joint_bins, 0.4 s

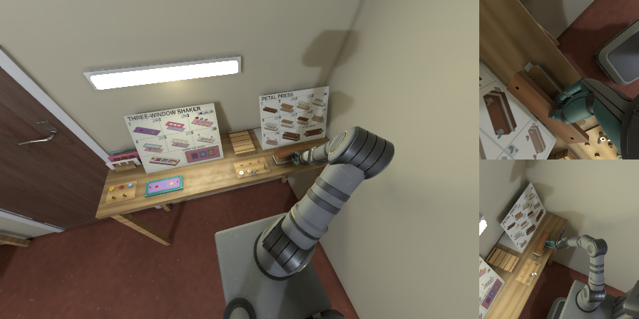R joints 62 36 18 114 68 15 65, 463 -284 893, 95 -1 -31, -31 -7 -95, 5, tips 12 30 105, 18 48 105, 4 48 105. Torso joints 578. Base. Camera 12 138 1543, 59 -16 -79, -26 -96 0

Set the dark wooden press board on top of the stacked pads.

150 137 150 131 154 121 99 0 128 128 128 128 128 128 128 128 128 128 128 128 128
